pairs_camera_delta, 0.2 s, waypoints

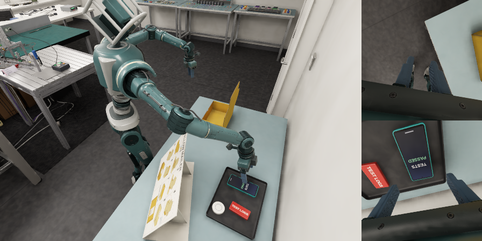R 321 252 944, 24 81 53, 51 -57 65, 90. L 77 -340 1466, 11 72 69, 46 58 -67, 30. Base. Camera 926, -1 -75 -66

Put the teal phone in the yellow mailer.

R: position x=-11 y=+31 z=+30 | base forward=+0 left=+0 turn_left=+0.0
